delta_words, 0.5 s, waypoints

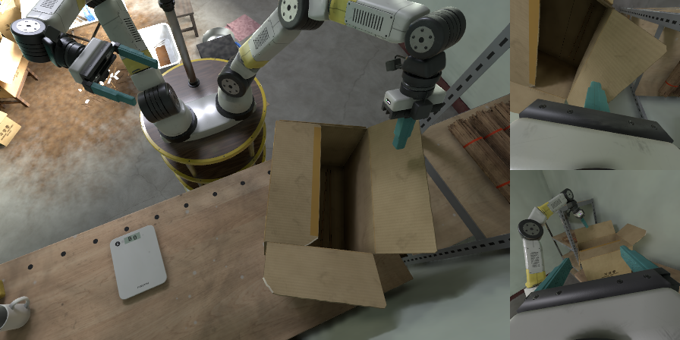R -291 516 464, 93 22 -29, -29 -3 -96, 110. L 343 615 338, 10 93 -36, 99 -4 16, 0. Camera 1924, -3 92 40, 100 3 0

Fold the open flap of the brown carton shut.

R right 0 L right 94 up 10 away 11 tipnear 8 ccw 9 tipright 1
